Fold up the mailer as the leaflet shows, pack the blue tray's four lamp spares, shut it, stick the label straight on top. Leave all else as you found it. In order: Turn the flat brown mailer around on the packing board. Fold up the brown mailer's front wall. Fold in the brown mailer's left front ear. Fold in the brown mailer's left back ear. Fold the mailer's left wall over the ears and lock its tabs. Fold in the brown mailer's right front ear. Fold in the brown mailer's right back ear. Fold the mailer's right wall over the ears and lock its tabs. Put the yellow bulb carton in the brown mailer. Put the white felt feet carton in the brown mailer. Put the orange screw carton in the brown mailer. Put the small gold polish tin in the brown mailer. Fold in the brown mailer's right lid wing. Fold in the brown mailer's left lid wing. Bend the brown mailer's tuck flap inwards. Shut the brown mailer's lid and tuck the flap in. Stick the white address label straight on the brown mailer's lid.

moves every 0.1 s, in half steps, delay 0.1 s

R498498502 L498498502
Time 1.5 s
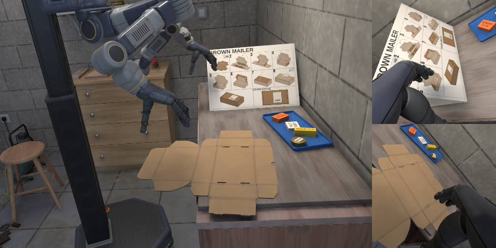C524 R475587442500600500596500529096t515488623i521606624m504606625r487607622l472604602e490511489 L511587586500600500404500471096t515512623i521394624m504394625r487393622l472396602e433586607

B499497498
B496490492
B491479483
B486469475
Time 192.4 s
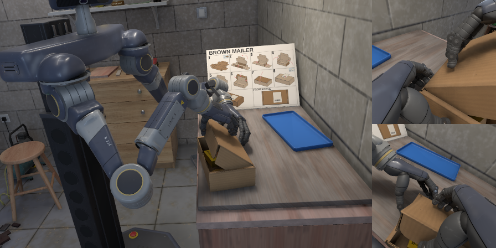C524 R515610475492594534598500521073t515502624i521591625m504591625r488591621l473593608e457604396 L526627488466574442418507557078t515499624i521406625m504407625r487406621l473407608e469621582

R502506500499502508500 Li501505501
R502512500498502512500
R496516499500502502500 Li501506501
R486516498500502488500
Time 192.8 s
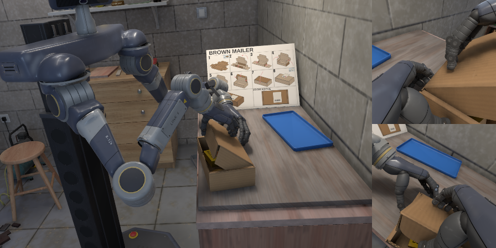C524 R515611475488594533598506521073t515502624i521591625m505591625r488591621l473593608e459603396 L526627488466574442418507557078t515499624i521406625m504407625r487406621l472405607e469621582

R480518497501500484500t501507500m499499500
R478518496500500486500m499498500 Li500505501
R480516497502500490500r500498500
R480514497501500494500m498495500
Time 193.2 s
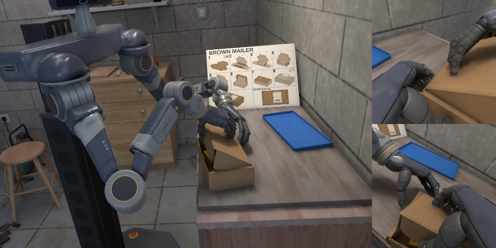C524 R512614475497594534598495520073t514504624i521591625m505594625r488594621l473593608e452609396 L526627488465574442418507557077t515499624i521408625m504407625r487406621l472405607e469621582

R480514497500500500500r500495501
R482514499m498492501 Li500501500
R488512500499502506500t501505501m499491501r500493501 Li500497499
Rm499489501r500492501 Li500496499
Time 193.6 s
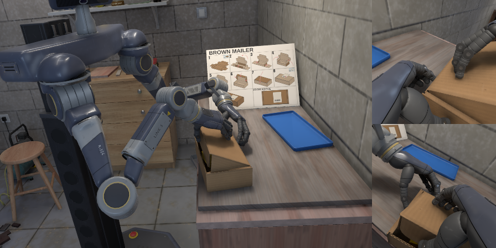C524 R510615475501594534597492521074t515504624i521591625m504596625r488596621l473593608e447612396 L525627488465574442418507558075t515499624i521411626m504407625r487406621l472405607e469621582

R494508499m499488500r500490501
Rm499487500 Li500498500
Rm499487499r500490500
R494512499499500508500m499487499
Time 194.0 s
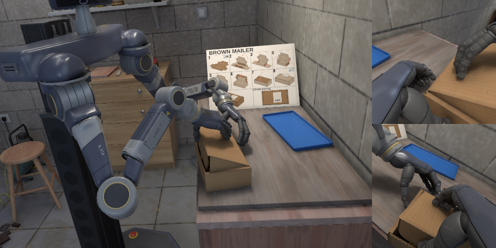C524 R509615475501594534598492520076t515501625i521591625m504595625r488594622l473593608e448612396 L525627488465574442418507557077t515499624i521407625m504407625r487406621l472405607e469621582

R494514499499500516500m499487499r499490500
R496518499498500522500t500509500m500487500
R496522499498500524500t500510500m500487500r499490501e521482498
R494524499498500522500m500487500
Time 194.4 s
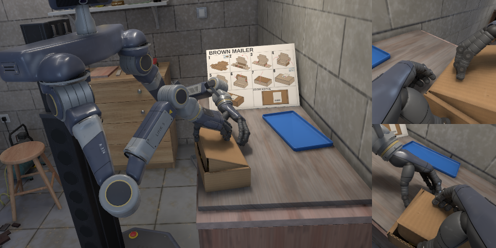C524 R509615475496594534598497520077t515500624i521591625m504593625r488593621l473593608e450610396 L525626488465574442418507557077t515499624i521407625m504407625r487406621l472405607e469621582

Rt500513500m499486500r499490501
Rt500515500 L500500500
Rt500517500r498489501
Rt500517500m499485500r498489502
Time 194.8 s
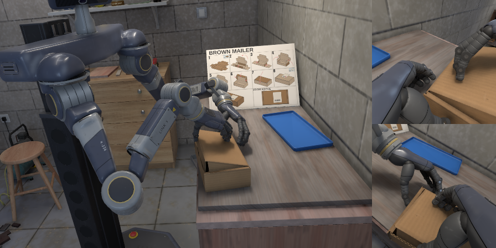C524 R509615475493594533598500521079t515498624i521591625m504593625r488593621l473593608e452608395 L525627488465574442418507557077t515499624i521407625m504407625r487406621l472405607e469621582

R492522499t500508502i500509500m499495501r498498503l499507497
R490522498t500507503m499497502r498500503
R488524500498502514500t500506503m499498502r497501503
R490520500494502509500t500503502m499502501r497501501l500502499
R490514500491500503500t500493499m500508499r498501500
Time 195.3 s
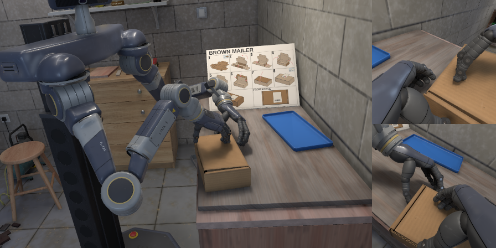C524 R508617474490594532598503520077t515503626i521600625m503590627r488595623l472600605e451609395 L525627488465574442418507557077t515499624i521407625m504407625r487406621l472405607e469621582

R488518500490500500500t500491498m501508498r497501500
R488520500490502500500m501507499r498501500
R492522501489502502500
R494524499491500503500r497499501
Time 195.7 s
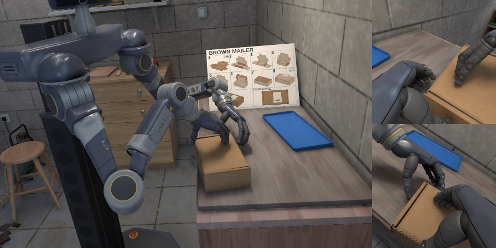C524 R507618475494596526598501520088t515495625i521600625m504599626r488600622l472600605e453608395 L525626488465574442418507557077t515499624i521407625m504407625r487406621l472405607e469621582

R496526499495500505500m500501500
R496526497m500501500r497498500
hold
hold
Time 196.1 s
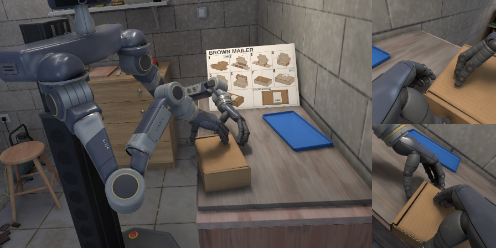C524 R506619475497598522598499519090t515494625i521600625m504600625r488601622l472600605e453608396 L525626488465574442418507557077t515499624i521407625m504407625r487406621l472405607e469621582

Rm499501501
Rm499501502
R496514497t500507500i500492500m499490502r499490501l500493503 L499482518503498494500t500490500i500509500m500508500r500509500l500508502e495492515
R496496497t500511500i500488500m500486501r499487501l501490504 L497454552505494485500t500487500i500512500m500512500r500512500l500511502e482484533
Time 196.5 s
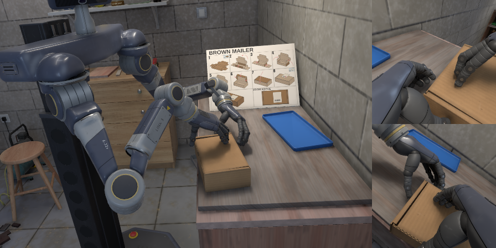C524 R506619475497597522598499520090t515494625i521600625m505600624r488601621l472600605e453608396 L525626488466574442418507557077t515499624i521407625m504407625r487406621l472406607e469621582

R496474499i500489500m499487501r500487500 L492438582506492479500t500487500i500512500m500512500r500512500l500511501
R496446499t500509500i500489500m500488500r500489500l500491502 L482438594508492477500t500489500i500512500m500512500r500512500l500511500
R500436488497494504500t500509500i500488500m500488500r500489500l500486501 L475446597508492477500t500496500i500502500m500501500r500505500l500504500
R510446467493482503500t500510500i500489500m500488500r500488500l500487500e518452479 L475454599508492475500t501483498i499509499m500504499r500505500l500504500
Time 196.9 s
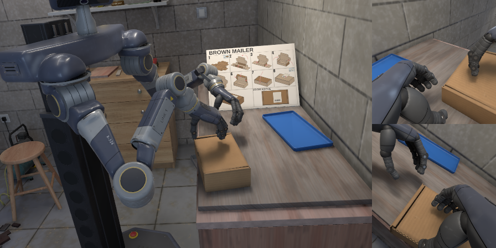C524 R506611474493597522598503520063t515506625i521585626m504585625r487586622l473587609e458604396 L524614506482581445417517553047t515484624i521422625m504422625r487422622l473421609e461618589

R520464445491474503500t500509500i500488500m500488500r500488500l500489500 L477458599509492473500t500498500i500503500m500504500r500503500l500502500
R527476426491474503500t500509500i500488500m500488500r500488500l500489500 L477460599509490471500t500495500i500505500m500503500e428520479
R531484416491476503500t500510500i500487500m500488500r500488500l500488500 L472462601509488471500t501483496i500512498m500508499e442542447
R531488412491478503500t500510500i500494500m500494500r500494500l500495500 L472462601509486471500t499503500i500499500m500501500e468550425
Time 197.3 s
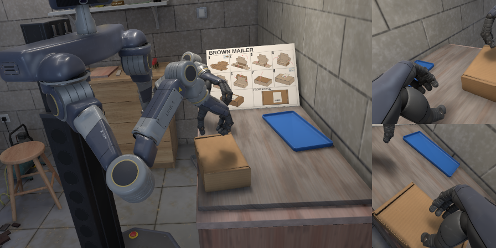C524 R511603461487598513593507537037t515518625i521570626m504569626r487571622l472571609e459596390 L520605528504586450418531547036t516477624i521427625m504425625r487425622l472423609e445620590

R531490414491480503500t500512500i500494500m500495500r500494500l500496500 L472462601509486469500t499506501i500497500e494548420
R531490414494480501500t500506498i500496499m500497499l500498500 L470464600512484468500i500493501e506538428
R531490414494478501500t501518495i500488497m500493498 L468466600512480468500e510526445
R529488416491478503500t500505498i500497499m500499499 L466464600512478466500e511518461
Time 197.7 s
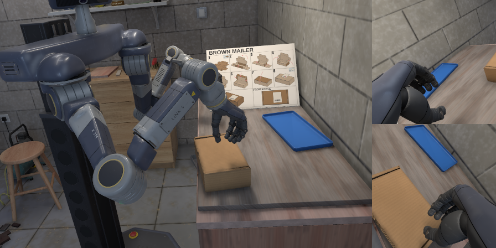C524 R518601442484599506586511551018t515529624i521562625m504563625r487563622l472565609e455591385 L515597551531586459422547540038t515479624i521426625m504426625r487426622l472423609e441630573

R521488437492484501500t501515496i500493498m500497499 L465464597514476466500e511512471
R509492471496492499500t499494502i500506501m500502501 L465466597514474466500e512508478
R501498494t500501500i500501500m500499500 L463468595516472468500e516506480
Rt499491503i500506502m500502501 L460472590519468473500e519506485
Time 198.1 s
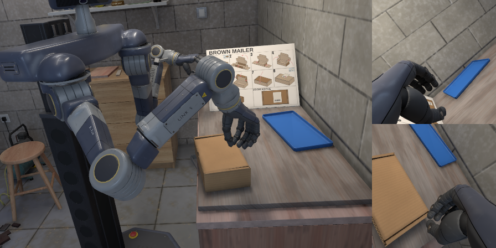C524 R522599431483598501580514558006t516538622i521558624m504560625r487563622l472565609e455587383 L509589573558577476429563531039t515480625i521426625m504426625r487426622l472423609e443633566

L461480587520466477500e522504488
L459488582523464482500e524504490
L457498582528464491500e523502494
L455510584533466498500e523498498
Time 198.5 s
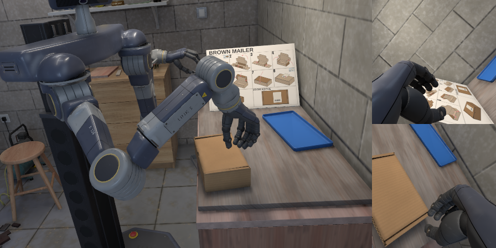C524 R522600431483599501580514558015t515532624i521562626m504562625r487563622l472565609e455587383 L500585592572569506432569525039t515480625i521426625m504426625r487426622l472423609e447634564

L457522586534468504500e523498498
L460534589533472510500e513500498
L464540591532478512500
L466542593531482511500
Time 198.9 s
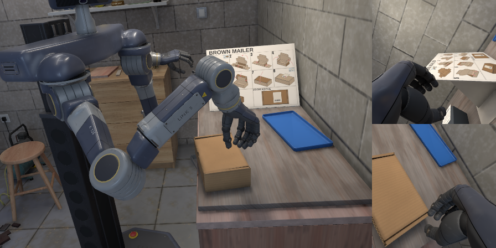C524 R522599431483599501580514558015t515532624i521562626m504562625r487563622l472565609e455587383 L491590612565566538424560525039t515480625i521426625m504426625r487426622l472423609e451634563

L476532571523488508500
L488514534511494504500
hold
hold
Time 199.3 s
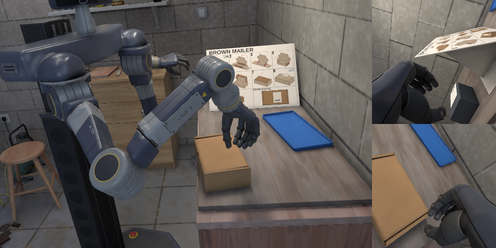C524 R522599431483599500580514558015t515532624i521562626m504562625r487563622l472565609e455587383 L487596625559563551420553527039t515480625i521426625m504426625r487426622l472423609e451633564

hold
R476490520506502491500
R454482543514504480500
R444480551516506476500
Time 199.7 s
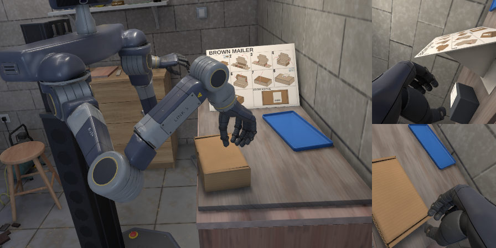C524 R520598434487599504581508558015t515532624i521562626m504562625r487563622l472565609e453588382 L487596625558563551419553527039t515480625i521426625m504426625r487426622l472423609e451633564

R445480549516506478500
R447480550516504478500
R451482546514504480500
R469490529510504488500
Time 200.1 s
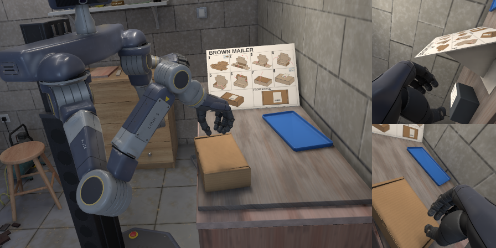C524 R509594446505599516583487554015t515532624i521562626m504562625r487563622l472565609e445599383 L487596625558563551420553527039t515480625i521426625m504426625r487426622l472423609e451633564

R488496510 L498500500
hold
hold
hold
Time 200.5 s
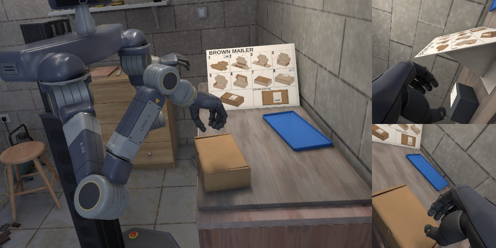C524 R506593448509598519583482552015t515532624i521562626m504562625r487563622l472565609e443602384 L487596625558563551420553527039t515480625i521426625m504426625r487426622l472423609e451633564

hold
B499501500
B498505499
B496510497
B493515495
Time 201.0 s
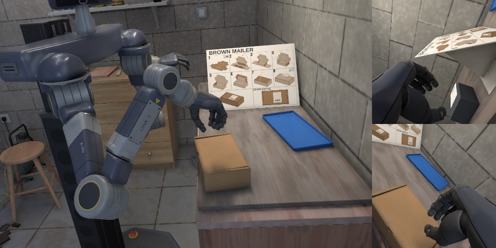C524 R506593449509598519583483553015t515532624i521562626m504562625r487563622l472565609e443602385 L487596625559563551420553527039t515480625i521426625m504426625r487426622l472423609e451633564

B490520493
B488526492
B487530491
B485535489
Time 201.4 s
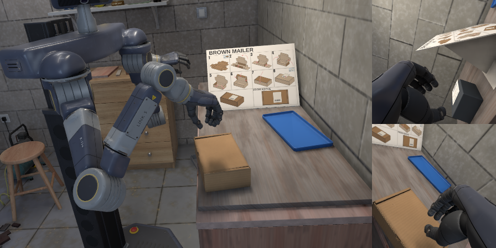C524 R504593456509598519584482551015t515532624i521562626m504562625r487563622l472565609e439602394 L488596633560563550420553529039t515480625i521426625m504426625r487426622l472423609e451633573

B483539488
B481543486
B479547485
B477551484
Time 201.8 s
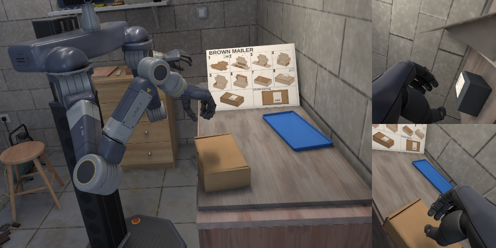C524 R500593471510598518586483548015t515532624i521562626m504562625r487563622l472565609e433602411 L491596648561563548421553532039t515480625i521426625m504426625r487426622l472423609e451633590

B476554484
B475557482
B474560481
B473562481
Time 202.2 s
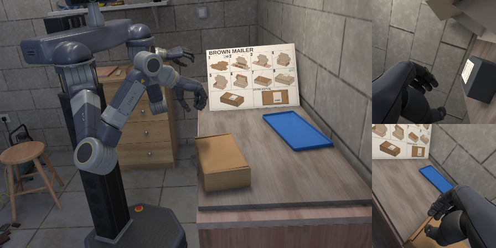C524 R495593492511598518588483543015t515532624i521562626m504562625r487563622l472565609e425602435 L495596670564563545423553535039t515480625i521426625m504426625r487426622l472423609e453633613

B472563480
B471565479
B471567479
B471567480
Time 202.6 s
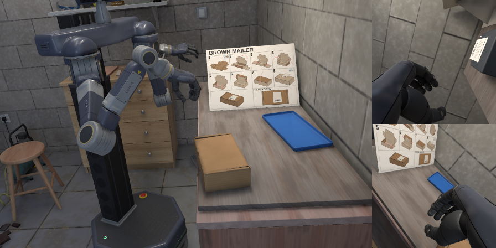C524 R492593517512598517591483538015t515532624i521562626m504562625r487563622l472565609e418602465 L502596694566563541425553540039t515480625i521426625m504426625r487426622l472423609e456633640

B470567479
B470567479
B471567479
B472566480
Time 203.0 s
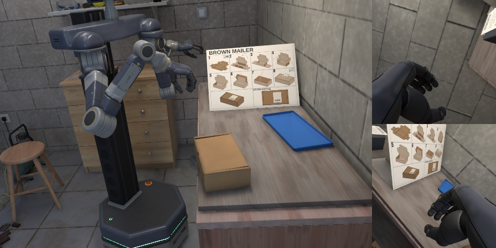C524 R489593544513598516593483532015t515532624i521562626m504562625r487563622l472565609e412602497 L511596720569563536428553545039t515480625i521426625m504426625r487426622l472423609e462633669

B472564480
B472562480
B473560481
B475558482
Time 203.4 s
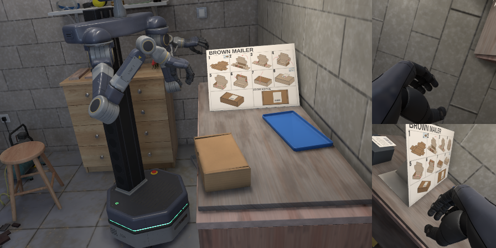C524 R488593570514598515595483526015t515532624i521562626m504562625r487563622l472565609e409602527 L522596745571563532431553549039t515480625i521426625m504426625r487426622l472423609e469633696

B476555483
B477552484
B478548485
B480544486
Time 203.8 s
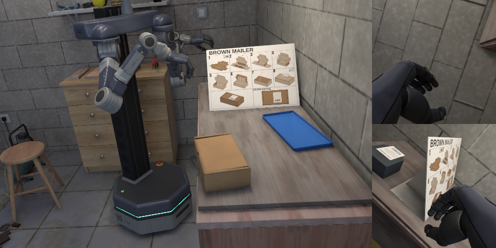C524 R489593592514598514596483521015t515532624i521562626m504562625r487563622l472565609e407602554 L531596765572563528433553553039t515480625i521426625m504426625r487426622l472423609e476633719

B482540487
B484536489
B486531490
B488526492
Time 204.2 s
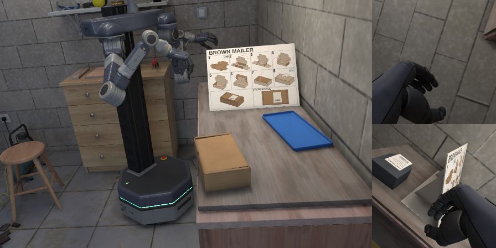C524 R490593609515598514597483517015t515532624i521562626m504562625r487563622l472565609e407602573 L539596780574563525436553555039t515480625i521426625m504426625r487426622l472423609e482633736

B491522493
B493517495
B495511496
B497506498
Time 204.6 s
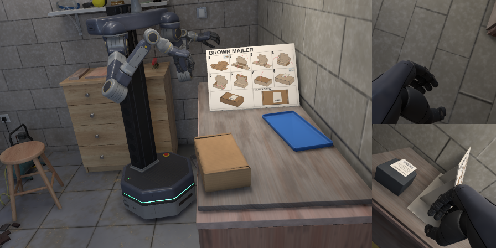C524 R491593618515598513597483515015t515532624i521562626m504562625r487563622l472565609e407602584 L544596787574563524437553557039t515480625i521426625m504426625r487426622l472423609e486633745

hold
hold
hold
hold
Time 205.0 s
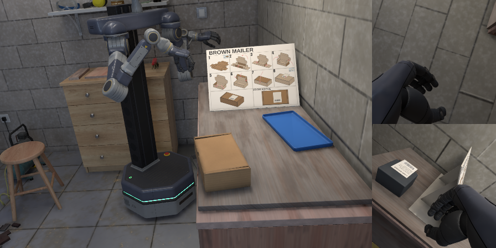C524 R491593619515598513597483515015t515532624i521562626m504562625r487563622l472565609e407602586 L545596788574563524437553557039t515480625i521426625m504426625r487426622l472423609e487633747

hold
L510504463489512502500
L522508423477526504500
L526510407473532505500
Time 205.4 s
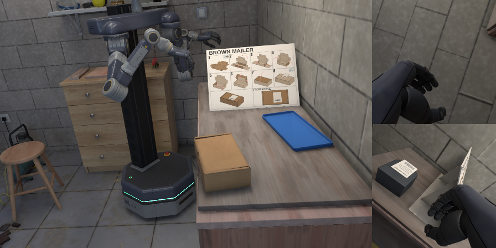C524 R491593619515598513597483515015t515532624i521562626m504562625r487563622l472565609e407602586 L546596785575564519439554557039t515480625i521426625m504426625r487426622l472423609e487634746

L526510409473534505500
L526512409473536505500
L524512409473536503500
L522510408473538501500
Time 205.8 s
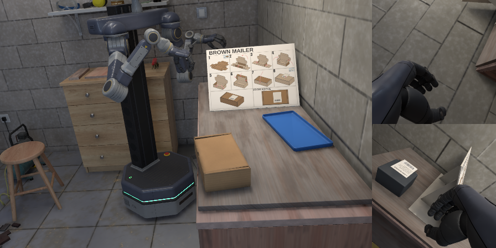C524 R491593619515598513597483515015t515532624i521562626m504562625r487563622l472565609e407602586 L552599763572568487451564560039t515480625i521426625m504426625r487426622l472423609e485635741

L520512410473542501500
L518514410473544501500
L518514408476544500500
L516516407478546498500
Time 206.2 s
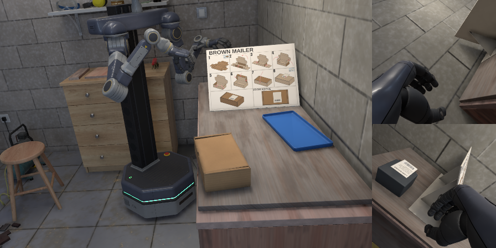C524 R491593619515598513597483515015t515532624i521562626m504562625r487563622l472565609e407602586 L556602742562563452468575558039t515480625i521426625m504426625r487426622l472423609e484636737

L514518407480548499500
L514518407484550499500
L514520407488550500500
L514524405492550501500
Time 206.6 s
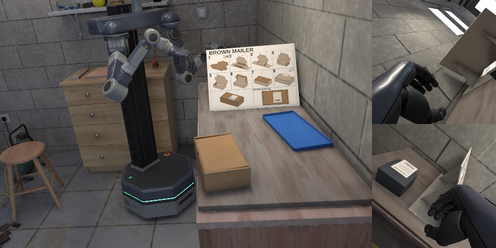C524 R491593619515598513597483515015t515532624i521562626m504562625r487563622l472565609e407602586 L559605720539553425489584554039t515480625i521426625m504426625r487426622l472423609e486635736

L514526405493550503500
L514528405497550504500
L512530407499552504500e564478507
L512530409501552506500
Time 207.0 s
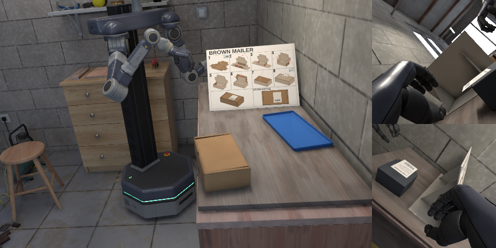C524 R491593619515598513597483515015t515532624i521562626m504562625r487563622l472565609e407602586 L562611698506550413508586550039t515480625i521426625m504426625r487426622l472423609e496633737

L509530414503550509500
L505524424504548511500
L500518439504546511500
L498508467503528507500
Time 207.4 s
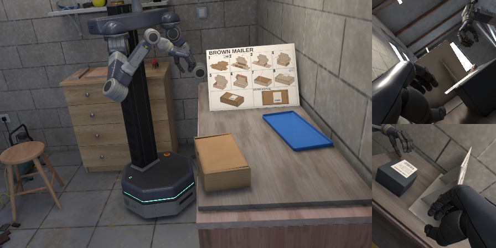C524 R491593619515598513597483515015t515532624i521562626m504562625r487563622l472565609e407602586 L563618680469550419521587545039t515480625i521426625m504426625r487426622l472423609e513625735

L497502491
hold
hold
hold
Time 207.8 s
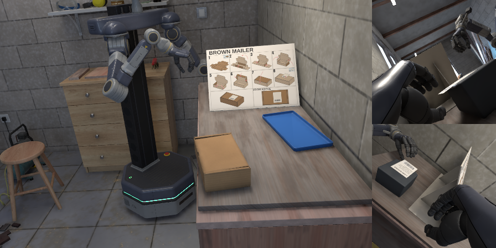C524 R491593619515598513597483515015t515532624i521562626m504562625r487563622l472565609e407602586 L562619675458550424524587543039t515480625i521426625m504426625r487426622l472423609e519621733

hold
L492498488
L486498477
L484498475
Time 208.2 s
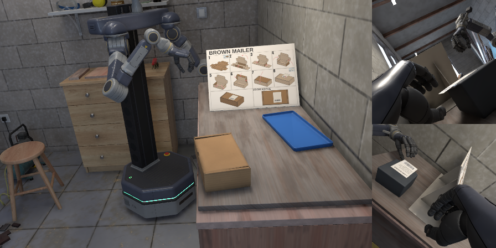C524 R491593619515598513597483515015t515532624i521562626m504562625r487563622l472565609e407602586 L562619674458550424524587544039t515480625i521426625m504426625r487426622l472423609e518621732

L484498475
L484498475
L486500477
L492500486
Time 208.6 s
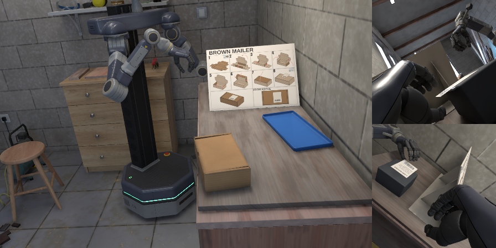C524 R491593619515598513597483515015t515532624i521562626m504562625r487563622l472565609e407602586 L559619669458550424524587544039t515480625i521426625m504426625r487426622l472423609e516623730

L497498495
hold
L498498502
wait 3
L497498504
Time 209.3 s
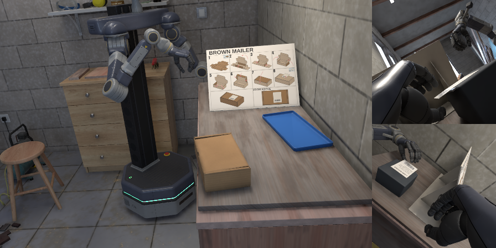C524 R491593619515598513597483515015t515532624i521562626m504562625r487563622l472565609e407602586 L558619667458550424524587544039t515480625i521426625m504426625r487426622l472423609e515624730

hold
hold
hold
L498500500t504491501i501504501m500499500r500499500l500499500
Li502504501
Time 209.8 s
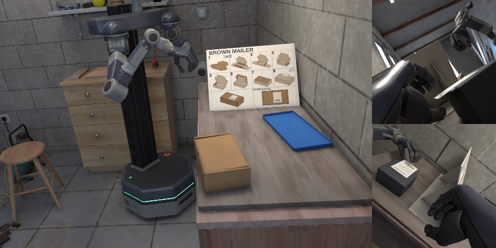C524 R491593619515598513597483515015t515532624i521562626m504562625r487563622l472565609e407602586 L558619667458550424524587544039t515480625i521426625m504426625r487426622l472423609e515624730

Lt503490500i501504500
Lt502487499i500506500
Lt502487498i500506499
Lt502488498i500506499
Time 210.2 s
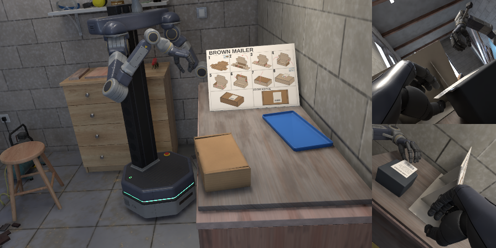C524 R491593619515598513597483515015t515532624i521562626m504562625r487563622l472565609e407602586 L558619667458550424524587544023t519467625i522432626m504425625r487425622l472423609e515624730

Li500507499
hold
Lt500499500i499505499
Li499506498
